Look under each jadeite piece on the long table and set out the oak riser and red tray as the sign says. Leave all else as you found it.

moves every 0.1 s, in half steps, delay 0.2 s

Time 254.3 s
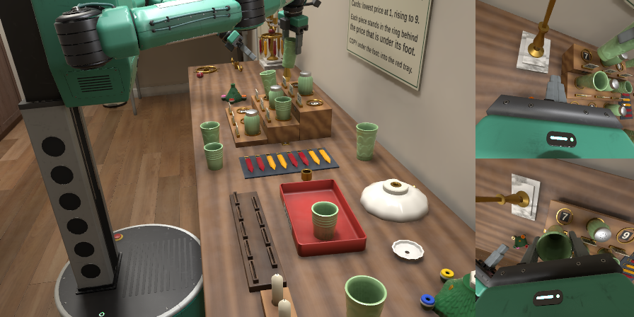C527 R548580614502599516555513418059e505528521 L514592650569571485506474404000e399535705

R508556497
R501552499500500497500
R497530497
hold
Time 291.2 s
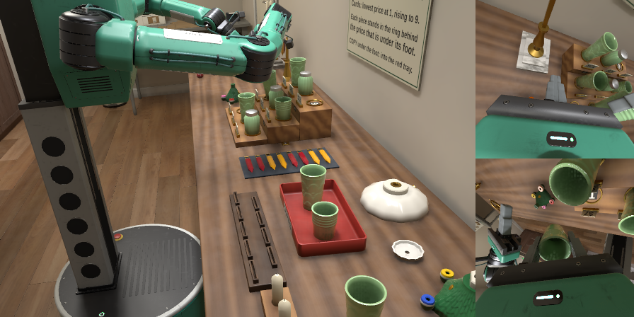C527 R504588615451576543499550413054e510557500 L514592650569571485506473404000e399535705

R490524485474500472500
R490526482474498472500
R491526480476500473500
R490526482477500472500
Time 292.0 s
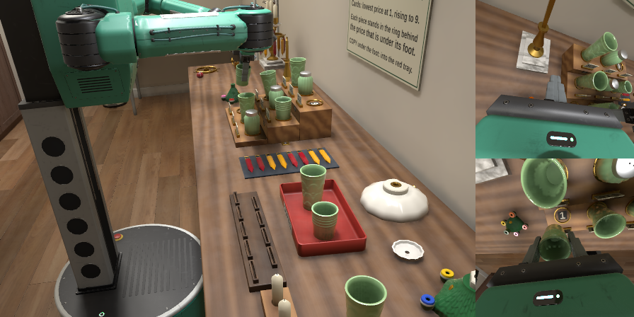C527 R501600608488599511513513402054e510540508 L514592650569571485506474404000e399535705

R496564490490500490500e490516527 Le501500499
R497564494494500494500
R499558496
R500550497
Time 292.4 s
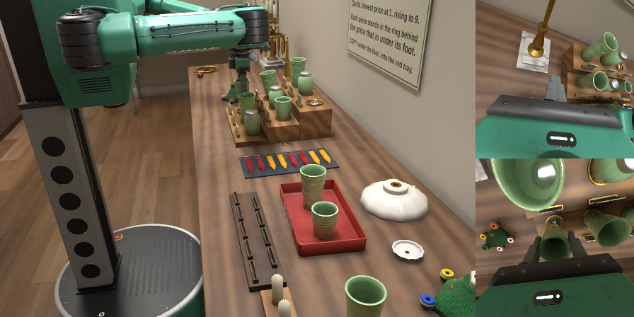C527 R501613606499600500514500401054e508540514 L515592650569571485506473404000e399536705

R499528499
R497508500
hold
hold
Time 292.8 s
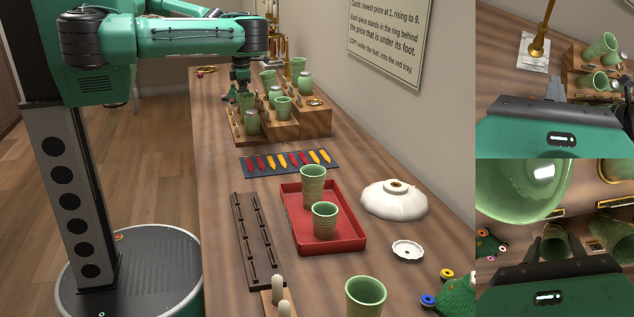C527 R501622606500600500514500401054e507546515 L515592650569571485506474404000e399535705

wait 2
R497498497
R497502497
R497506497
R499508499
R499510499
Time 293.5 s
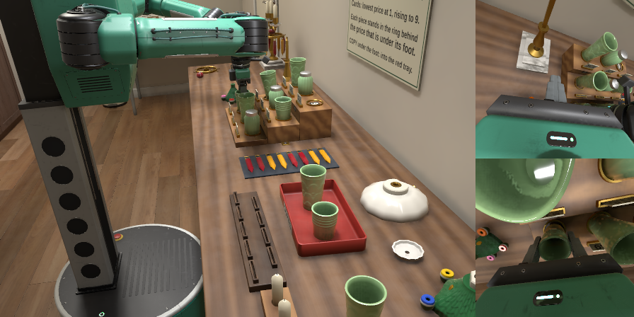C527 R500623606500600500514500401054e507546515 L514592650569571485506473404000e399535705

R499510499
R499508499
hold
R499498499
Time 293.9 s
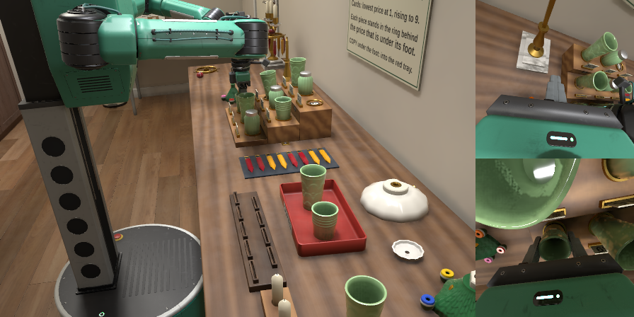C527 R500625606500600500514500401054e507548516 L514592650569571485506473404000e399535705

hold
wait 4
R499498496500500500518
hold
hold
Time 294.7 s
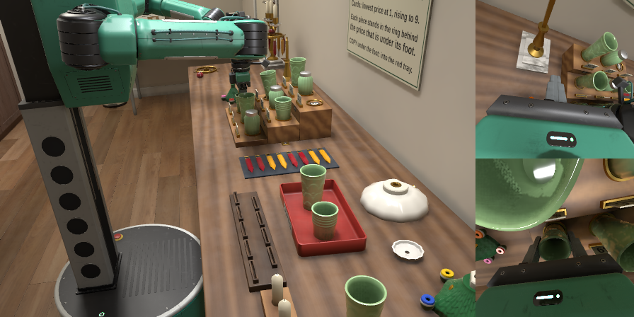C527 R500625607500600500514500401054e507548516 L514592650569571485506473404000e399535705

R499498499
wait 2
R499470499
R499438499
R499416496
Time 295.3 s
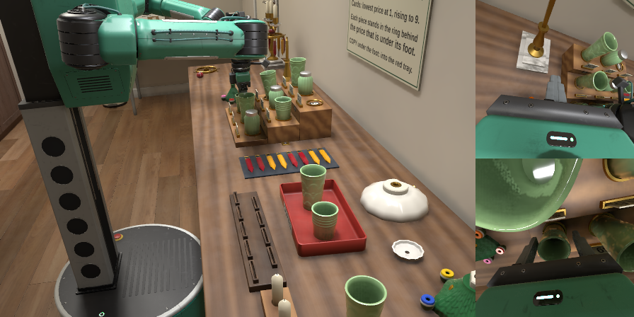C527 R500625606500600500514500401072e507548516 L514592650569571485506473404000e399535705

R497412489
R504418465501500499500e514450466
R510432436
R516462409500500497500
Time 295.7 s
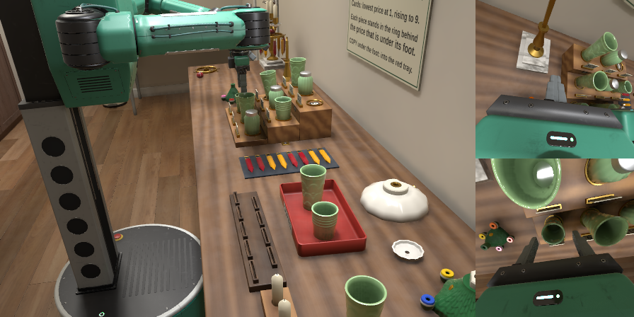C527 R500608605500600500514500401072e508540514 L514592650569571485506473404000e399535705

R518488394500500497505
R519500387e515492397
R519502387e509490391
R519500387499500499500
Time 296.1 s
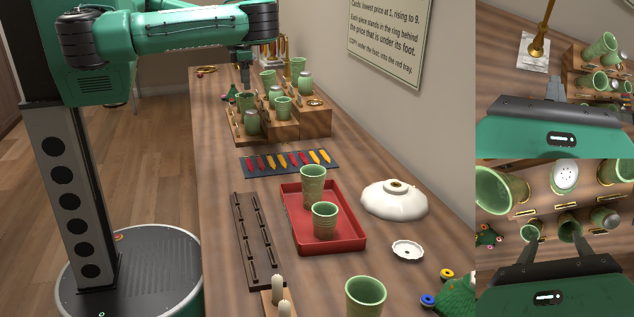C527 R504602586502600501514501401072e513534497 L514592650569571485506473404000e399535705

R519502387500500497500
R519502387500500497500
R519502387e484494394
R519500387499500499500 Le503504500
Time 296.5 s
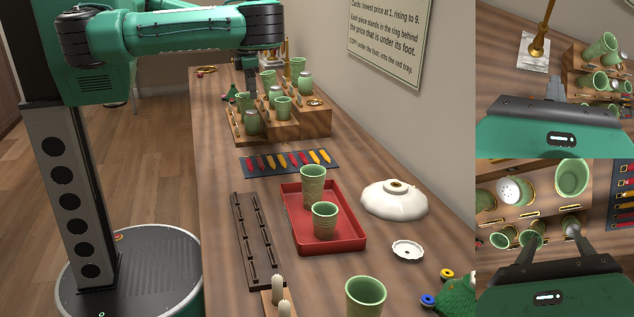C527 R509602563504600501514501401077e514532473 L514592650569571485506473404000e399535705

R519500387500500497500
R518502385500500497500
R519498387e457492398
R519500387499500499500e451492401
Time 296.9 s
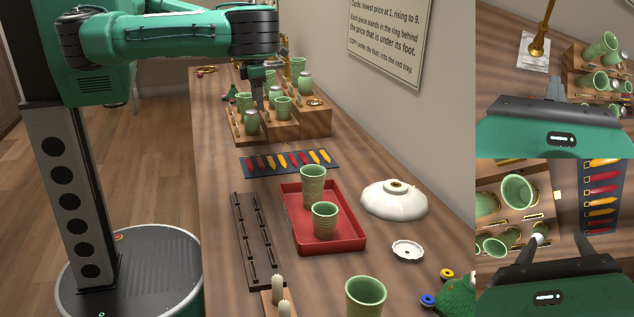C527 R513603540505600502514501401077e509532450 L514592650569571485506473404000e399536705

R519500387500500497500e444498403
R519502387e439500406
R519502384500500497500
R521502385
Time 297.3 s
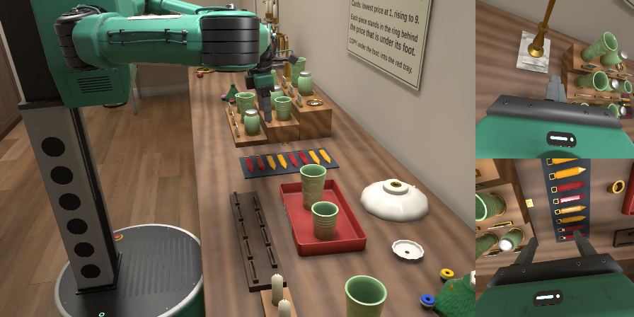C527 R517603516507600502514501401077e498531428 L514592650569571485506473404000e398536705

R521500388
R519500390499502496500
R518500388e426502438
R518500388e428498445
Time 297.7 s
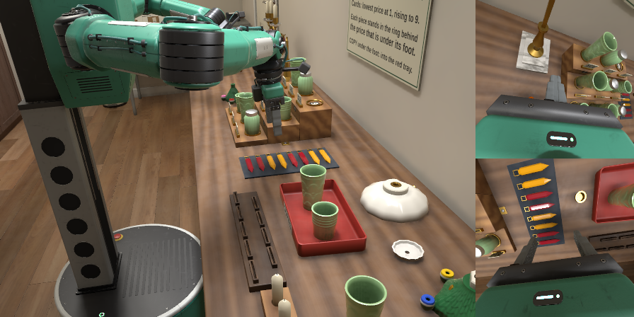C527 R522604493508600502514501401077e483532409 L514592650569571485506474404000e398535705

R519500387500500497500
R519502387
R519502387
R519500387499500499500
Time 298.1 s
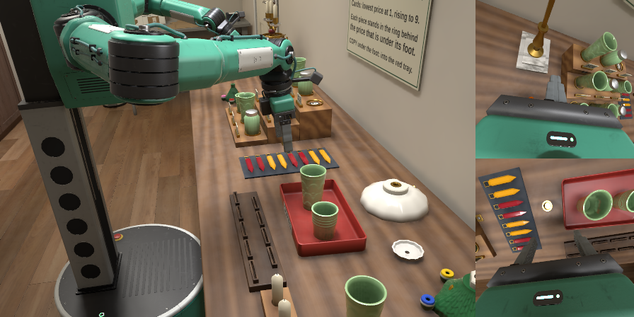C527 R526604469510599502514501401077e467533396 L514592650569571485506474404000e398536705

R518500388499500496500
R519500390
R518500388500500497500
R519500387500500497500
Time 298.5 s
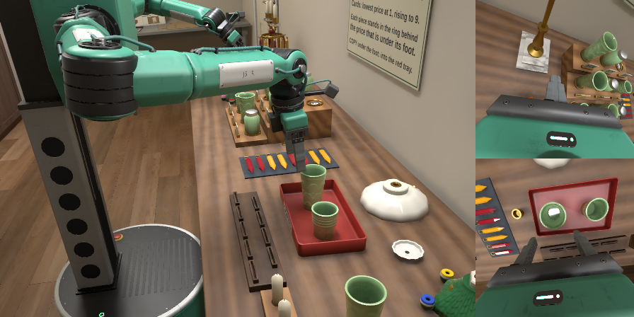C527 R530605446511599502514500401077e453535389 L514592650569571485506474404000e399536705

R518500388
R519500390
R519500390500500497500
R519500390499500496500
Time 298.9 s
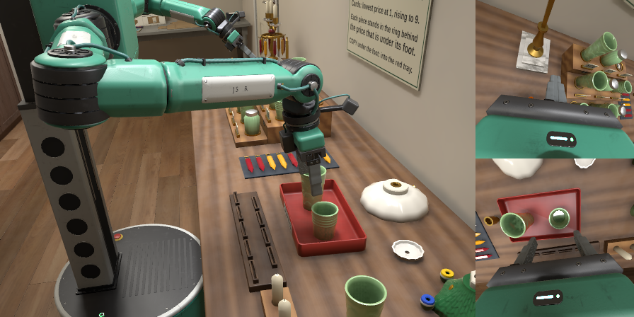C527 R535605422512599502514501401077e443536386 L514592650569571485506474404000e399536705

R518500388
R516500390500500497500e500496500
R518500391500500497500e507494501
R519500390499502496500e514496503
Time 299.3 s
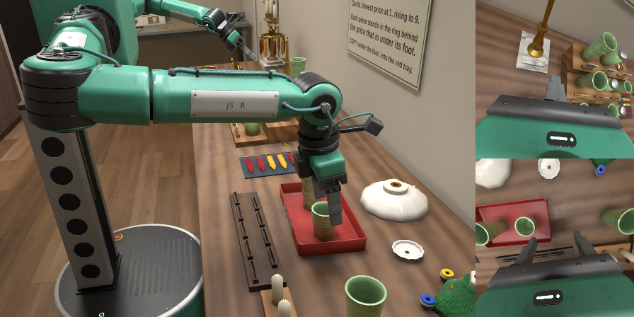C527 R539606399514599502514500401077e440536385 L514592650569571485506474404000e399536705

R519500390e523500506
R518500391500500497500e531500508
R518500397e540500511
R514506415e541502512
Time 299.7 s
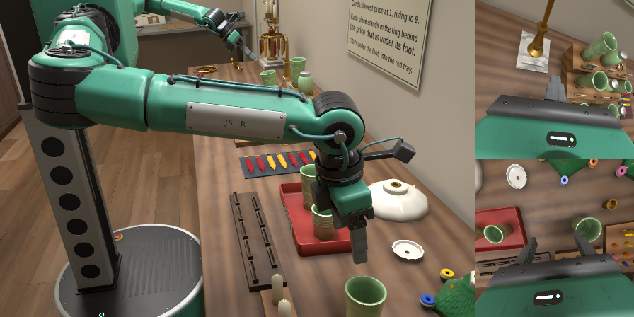C527 R543606376516599503514501401077e442536385 L514592650569571485506474404000e399535705

R511512443497500497500e534504511
R504510473e518502507
hold
hold
